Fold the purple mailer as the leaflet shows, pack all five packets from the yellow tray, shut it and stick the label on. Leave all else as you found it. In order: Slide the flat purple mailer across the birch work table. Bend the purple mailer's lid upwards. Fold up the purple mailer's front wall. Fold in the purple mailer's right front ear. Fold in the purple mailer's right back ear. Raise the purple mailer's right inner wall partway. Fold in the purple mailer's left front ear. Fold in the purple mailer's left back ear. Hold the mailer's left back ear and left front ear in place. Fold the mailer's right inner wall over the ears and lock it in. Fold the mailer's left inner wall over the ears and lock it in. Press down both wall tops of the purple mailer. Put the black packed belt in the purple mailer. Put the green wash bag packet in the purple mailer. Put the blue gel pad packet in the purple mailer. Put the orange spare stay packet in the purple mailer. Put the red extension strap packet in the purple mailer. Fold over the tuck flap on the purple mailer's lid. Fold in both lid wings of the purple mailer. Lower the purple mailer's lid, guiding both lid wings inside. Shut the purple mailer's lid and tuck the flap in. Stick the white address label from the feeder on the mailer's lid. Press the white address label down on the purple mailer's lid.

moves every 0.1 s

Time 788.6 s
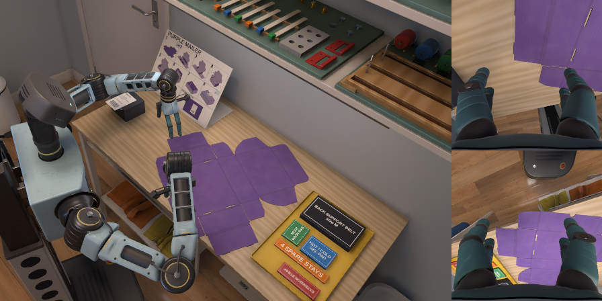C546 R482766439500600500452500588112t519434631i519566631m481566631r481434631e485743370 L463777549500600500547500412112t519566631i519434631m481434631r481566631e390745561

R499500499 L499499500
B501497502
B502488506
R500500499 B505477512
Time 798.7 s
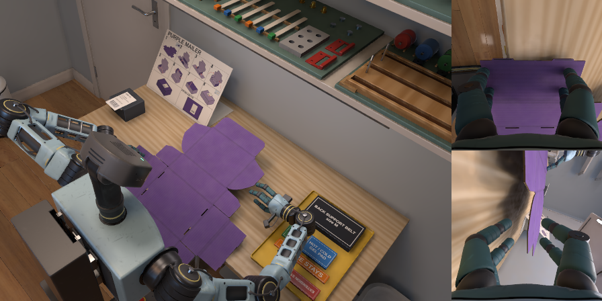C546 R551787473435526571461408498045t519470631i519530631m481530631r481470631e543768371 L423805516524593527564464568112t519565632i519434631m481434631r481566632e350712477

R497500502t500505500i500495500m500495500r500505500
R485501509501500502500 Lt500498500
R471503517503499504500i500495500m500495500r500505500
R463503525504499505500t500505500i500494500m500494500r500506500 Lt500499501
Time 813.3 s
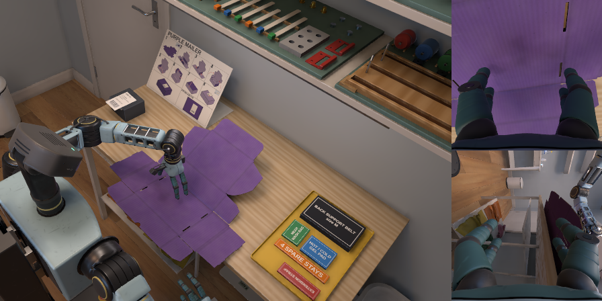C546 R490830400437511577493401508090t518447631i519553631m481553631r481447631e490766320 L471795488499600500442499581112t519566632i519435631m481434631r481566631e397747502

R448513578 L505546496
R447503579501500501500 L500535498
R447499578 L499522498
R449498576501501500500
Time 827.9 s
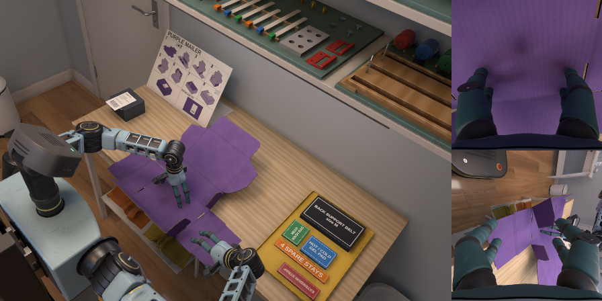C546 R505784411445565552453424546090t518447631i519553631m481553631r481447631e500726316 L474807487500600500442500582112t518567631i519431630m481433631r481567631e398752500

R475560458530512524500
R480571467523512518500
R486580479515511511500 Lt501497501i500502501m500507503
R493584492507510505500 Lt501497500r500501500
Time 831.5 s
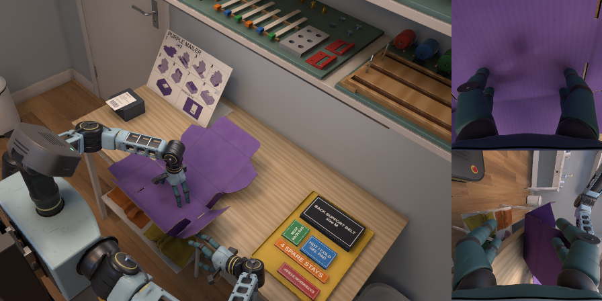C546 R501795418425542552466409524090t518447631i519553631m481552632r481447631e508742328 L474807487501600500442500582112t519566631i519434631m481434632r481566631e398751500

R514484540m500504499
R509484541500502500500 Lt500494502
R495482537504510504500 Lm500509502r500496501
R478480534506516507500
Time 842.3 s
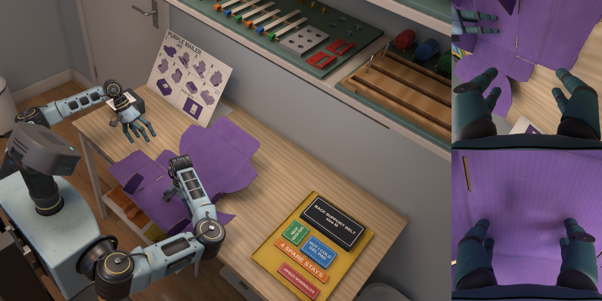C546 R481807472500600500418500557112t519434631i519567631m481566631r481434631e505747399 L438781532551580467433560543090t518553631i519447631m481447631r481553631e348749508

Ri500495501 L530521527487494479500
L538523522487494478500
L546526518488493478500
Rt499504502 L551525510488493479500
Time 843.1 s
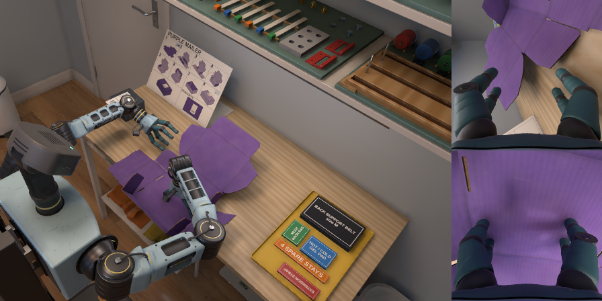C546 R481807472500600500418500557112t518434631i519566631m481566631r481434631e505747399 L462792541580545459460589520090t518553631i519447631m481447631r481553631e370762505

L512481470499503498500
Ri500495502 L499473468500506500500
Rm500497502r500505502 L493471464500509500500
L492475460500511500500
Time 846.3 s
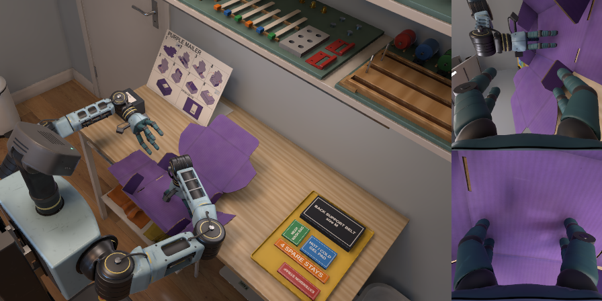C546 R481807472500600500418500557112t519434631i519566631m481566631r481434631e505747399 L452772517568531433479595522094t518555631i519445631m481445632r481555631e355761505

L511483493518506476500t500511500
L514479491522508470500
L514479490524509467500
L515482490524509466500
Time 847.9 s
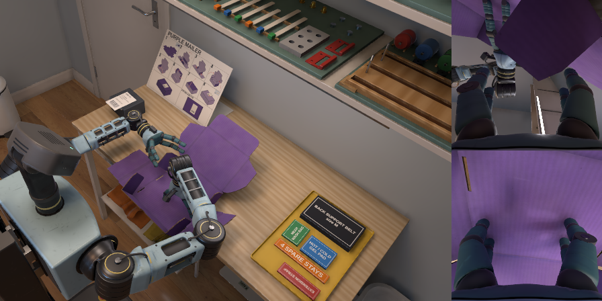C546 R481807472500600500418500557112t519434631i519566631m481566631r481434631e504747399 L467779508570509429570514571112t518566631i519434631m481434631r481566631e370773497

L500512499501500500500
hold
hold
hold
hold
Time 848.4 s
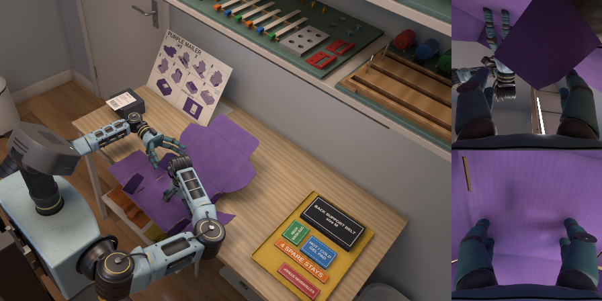C546 R481807472500600500418500557112t519434631i519566631m481566631r481434631e504747399 L467781508570510429570513571112t518566631i519434631m481434631r481566631e371774496

Rt500504501 L494502494
L487504488
Rm500496501 L482501482
L479497479
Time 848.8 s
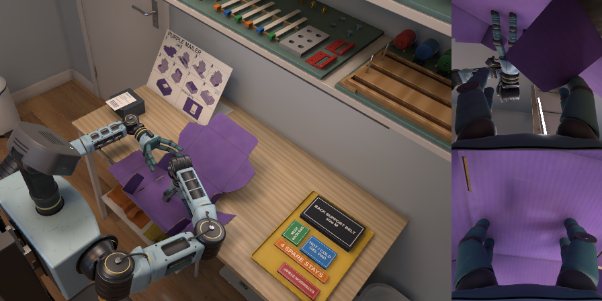C546 R481807472500600500418500557112t519434631i519566631m481566631r481434631e505747399 L463782505570510430569513571112t518567631i519434631m481434631r481566631e367776495

L478495478499501501500
Ri500494503 L477496477498501502500
L477499477t501498500
L476501477497501503500
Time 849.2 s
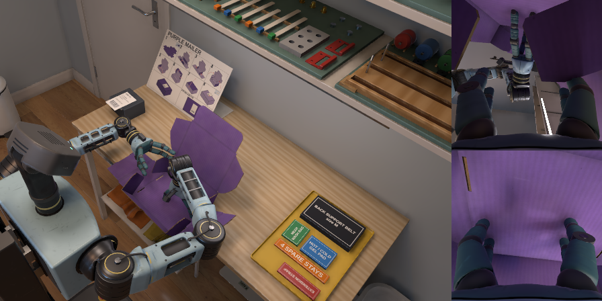C546 R481807472500600500418500557112t519434631i519566631m481566631r481434631e504747399 L457780498570511430569514571112t518566631i519434631m481434631r481566631e357778493

Rm500496502 L477504477496501504500
L478506478495501504500
L484505484
Ri500494502 L490504490497500502500t501500500
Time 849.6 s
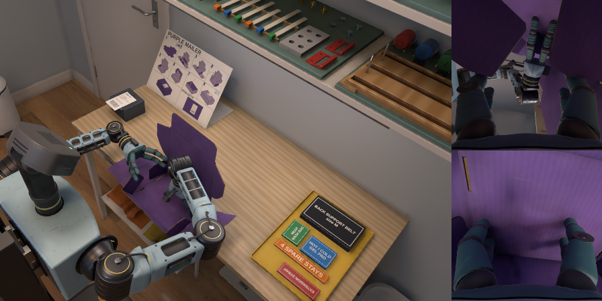C546 R481807472500600500418500557112t519434631i519566632m481566631r481434631e504747399 L450781492570511429569519570112t518566631i519434631m481434631r481566631e348779490

Rt500503502
L499501498
hold
hold
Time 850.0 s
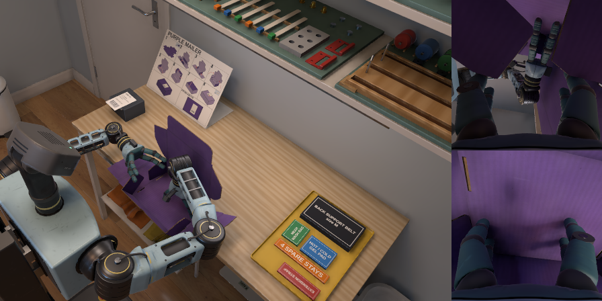C546 R480807472500600500418500557112t519434631i519566631m481566631r481434631e504747399 L450782491570510429569520570112t519566631i519434631m481434631r481566631e347779490

Rt500513500i500487500m500487500r500513500 L501502499501500499500t500487500i500512500m500512500r500488500
Ri500488500m500488500r500512500 L501504499502500498500
Rt500512500m500488500r500512500 L502504500t500488500i500511500r500489500
Rt500505502i500492502m500492502r500507502 L502503500t500488500i500511499m500510499r500489499
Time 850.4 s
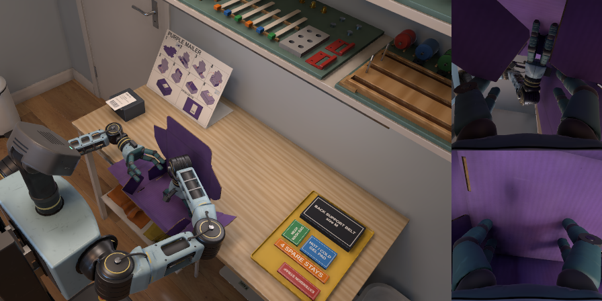C546 R480807472501600500418500557107t519440630i519562630m481561630r481440630e504747399 L450782491570510429569517570090t519552631i519446631m481446632r481554631e347779490

Rt500512503i500482504m500482504r500517504 L503502500t500488500i500511500m500510500r500489500
Rt500518503i500473504m500473504r500525503 L503501500t500488500i500511500m500511500r500489500
Rt500519502i500472503m500472503r500527502 L503501501t500488500i500512500m500511500r500488500
L504501501t500488500i500512500m500511500r500488500
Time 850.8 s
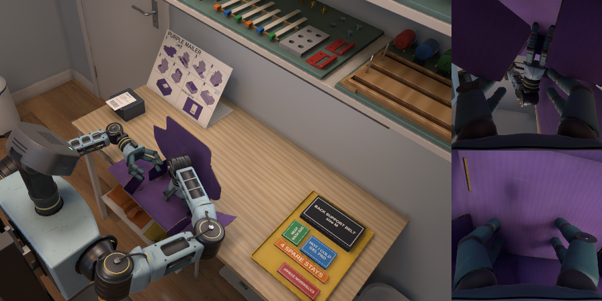C546 R480806472500600501418500557081t519452632i519549632m481548633r481453632e504746399 L450783491570510429569517570063t518538631i519458631m481458631r481541631e348779490

Rt500512500i500478500m500479500r500520500 L504501501t500488500i500512500m500511500r500488500
R502509497t500506500i500487500m500488500r500510500 L504501501t500488500i500512500m500511500r500488500
R502498496t500501500i500494500m500495500r500504500 L504501501t500488500i500512500m500512500r500488500
R503485495t500497500i500501500m500501500r500499500 Lt500489500i500512500m500512500r500488500
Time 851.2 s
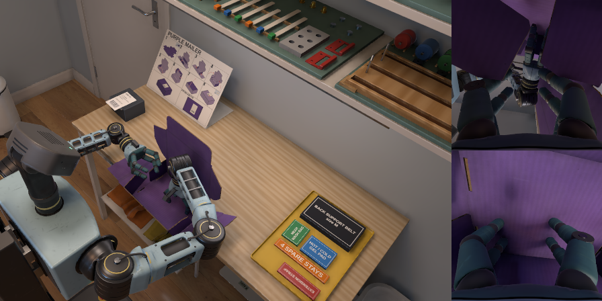C546 R480806472500600500418500557069t519457632i519541632m481541633r481459632e505746399 L452783492570510429569517570036t518523631i519471631m481470632r481528631e349779490

R503471494t500495500i500504500m500504500r500496500 L503501500t500495500i500512500m500513500r500488500
R502459494t500494499i500509499m500510499r500490499 L502501499500500499500t500496500i500506500m500506500r500494500
R501455495t500493499i500511499m500511499r500489499 L501501499501500499500i500506500m500506500r500495500
R501461496i500508499 Lt500496499i500505498m500506498r500495498
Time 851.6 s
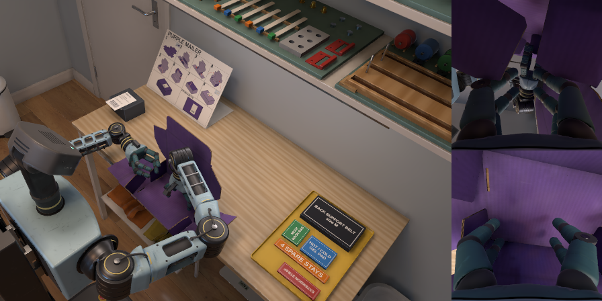C546 R481796471500600500418500557082t519450631i519548632m481548632r481452632e506742398 L452783492570510429569517570023t518518631i519479631m481479632r481520631e349779490

Rm500505499 Lt500491497i500513496m500513496r500487496
R500487498 L501501499t500489496i500516494m500516494r500484494
Lt500494498i500510497m500510497r500490497
Lt500501501i500502500m500502500r500499500
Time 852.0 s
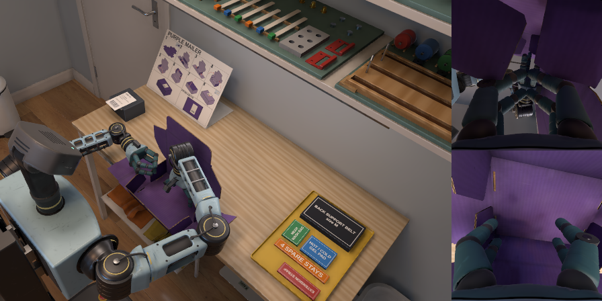C546 R481790470500600500418500557089t519447631i519552631m481553631r481447631e507739398 L453784492570511429569516570000t518509628i519493627m481492627r481507627e350779490

Lt500505502i500496502m500496502r500505502
R500499499 Lt500505502i500494503m500494502r500507502
R501489497 Lt500504501i500495502r500506502
R502474495 L501502499t500503501i500496502m500495502r500505502
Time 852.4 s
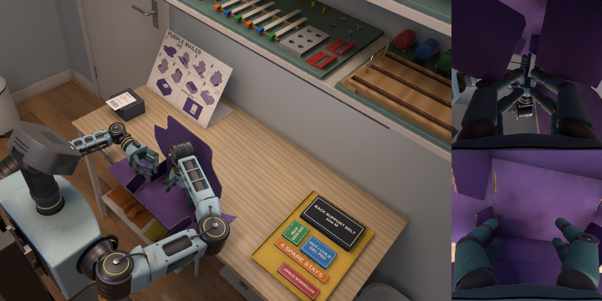C546 R481788470500600500418500557089t519447631i519552631m481553631r481447631e507739398 L453783492570511429569516571010t518514630i519487630m481487629r481513629e350779490

R504462492 L501502500501500499500t500503501i500497501
R506457490 L502503500i500497501r500503501
R510459487 L502503500501500498500m500498500
R513462484 L503504500
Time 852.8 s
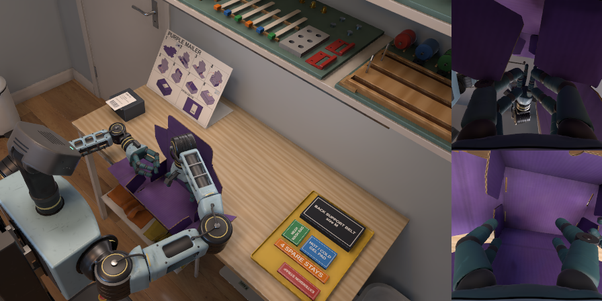C546 R484775467500600500418500557089t519447631i519553631m481553631r481447631e508734396 L453784492570511429569514571013t518514630i519485631m481485631r481516631e350779490

R517465480e509480482 L503504501501500498500e504502499
R520468477e510478477 L503504501
R522470476e510474473 L503504501502500498500
R522471475e508473474 L503505500i500498500r500501500
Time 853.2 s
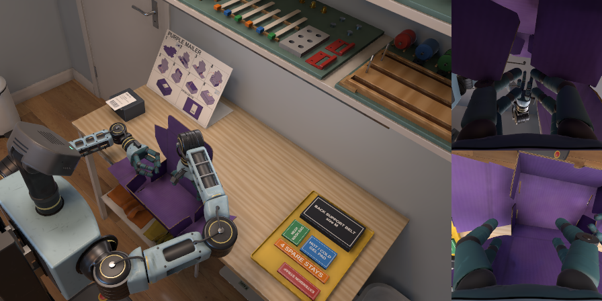C546 R489766461500600501418500557089t519447631i519553631m481553631r481447631e512728390 L454784493570511430569512571012t518513630i519485631m481484630r481516631e351779490

R522471475e507476473 L503505500502500498500
R522471475e505475473 L503505501501500498500t501504500
R524471476500501500500e504479474 L502506501502500497500
R527472479500503500500e502480478 L502506501502500497500t501504501
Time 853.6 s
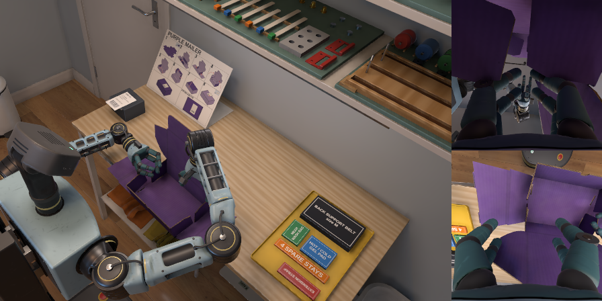C546 R497756453500600501418500557089t519447631i519553631m481553631r481447631e514720382 L455784493570511430570508571012t518513629i519484630m481484630r481517631e352780490

R530473483499506500500e500481483 L502506501502500496500
R533475488499508500500e499482486 L502507501502500496500
R536477493499511500500e498485492 L502507501502500496500t500504501
R538479497500513500500e497487498 L501507501503500496500
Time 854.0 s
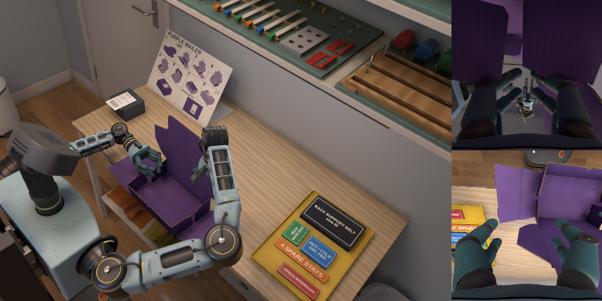C546 R506749450500600500422500563089t519447631i519553631m481553631r481447631e514714377 L455784493571511430570504571012t518513630i519485630m481484630r481517631e352780490

R540481500500515500500e496486502 L501507500502500496500
R540482502500516500500e494484505
R532486503500513499500
R519491502 L500507499
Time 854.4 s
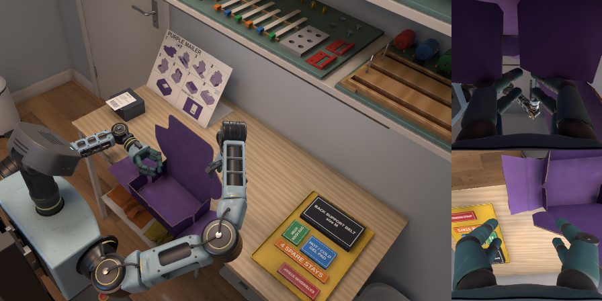C546 R519744450499600500434499575089t519447631i519553631m481553631r481447631e513710377 L456785494571511430570500571011t518514630i519486630m481484630r481517631e353780490

hold
hold
hold
hold
R501514502500497500500
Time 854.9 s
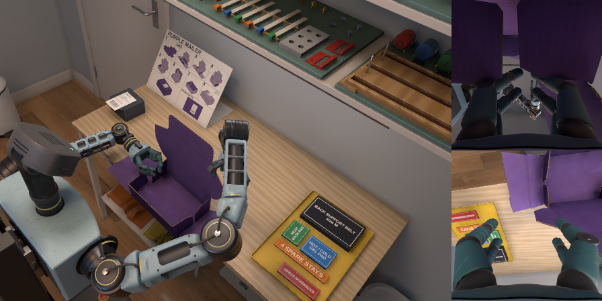C546 R520743451500600500435500576089t519447631i519553631m481553631r481447631e512709378 L456785494571512430570499571011t518514630i519487630m481484630r481517631e353780490

R503527503500493500500
R505538505500486500500
R507539508500479500500
R508532511500471500500
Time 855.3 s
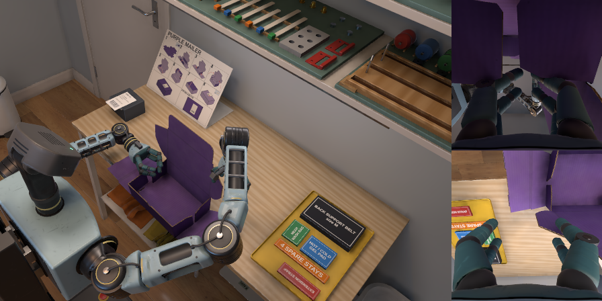C546 R522752452500600500427500568089t519447631i519553631m481553631r481447631e513713378 L456785493571512430570499571011t518514630i519487630m481484630r481517631e353780490

R508523514500464500500
R508514516500459500500
R507507519500457500500
R507503521501456500500
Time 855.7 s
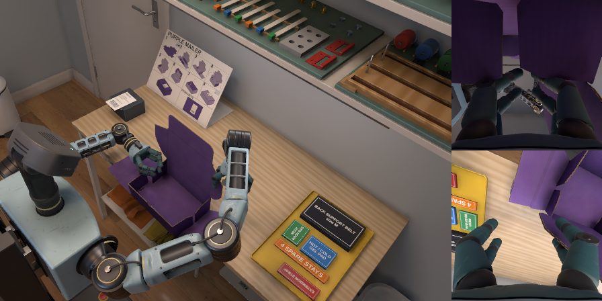C546 R524758456499600500408500539089t519447631i519553631m481553631r481447631e513716383 L456785493571512430570499571011t518514630i519487630m481484630r481517631e353780490

R508501523501456499500
R508500525501456499500
R508500528500456499500
R506500530500455499500
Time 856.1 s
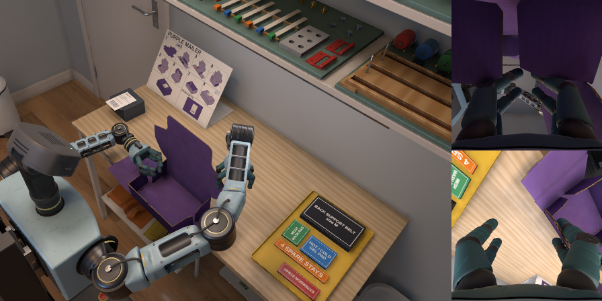C546 R526758464499600500401499487090t519447631i519554631m481553631r481447631e510717391 L456785493571512430570499571011t518514630i519487630m481484630r481517631e353780490

R504500531500455499500i500499500
R500500532501455499500
R497500530501458499500
R496500522501469499500i500497500
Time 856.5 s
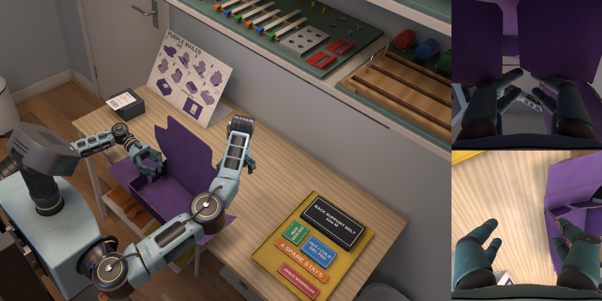C546 R527758473499600500418499443092t519447631i519555631m481552631r481447631e503717403 L456785494571512430570499571011t518514630i519487630m481484630r481517631e353780490

R497500512501484499500
R499499497501506499500i500495501
R500498485500526499500i500495501m500502499
R501497477500539499500i500495501
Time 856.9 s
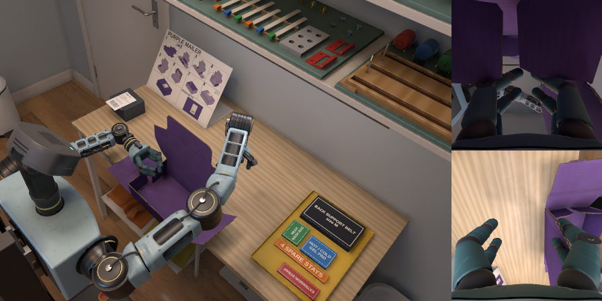C546 R526758475500600500421500439091t519447631i519554631m481552631r481447631e502717403 L456785494571511430570499571011t518514630i519487630m481484630r481517631e353780490

R501497473500545500500i500495501
R500497471500547500500
R500496470500548501500
R500496470500549501500e514496468
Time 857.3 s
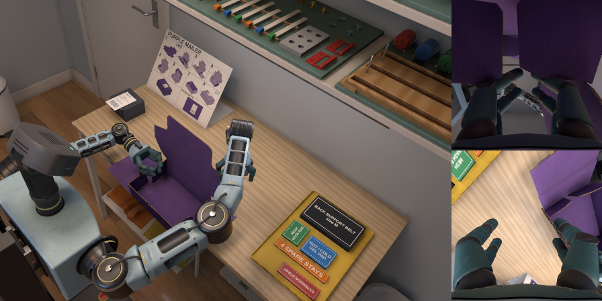C546 R527757466501600500401501483087t519447631i519551632m481554631r481447631e509716393 L456785494571511430570499571011t518514630i519487630m481484630r481517631e353780490

R502496468500549501500i500501500e512495467
R510493460500549501500i500503500m500499501
R518491449500547502500
R514498435504541508500
